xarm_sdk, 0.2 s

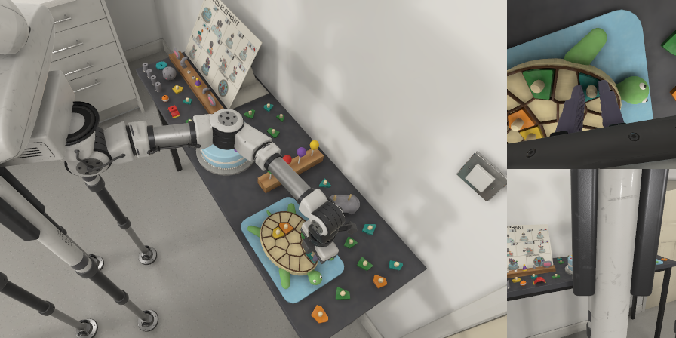R 803 -251 835, 0 -1 -100, 30 -95 1, 20. Base. Camera 567 -597 1828, 9 56 -83, 99 -16 0
arm.set_servo_cartesian([803.2, -251.4, 835.3, 179.7, 0.2, 17.5])
arm.set_gripper_position(153)
base.move(0.0, 0.0, 0.0)

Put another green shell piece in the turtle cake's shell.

arm.set_servo_cartesian([802.5, -243.2, 856.5, 179.7, 0.2, 17.3])
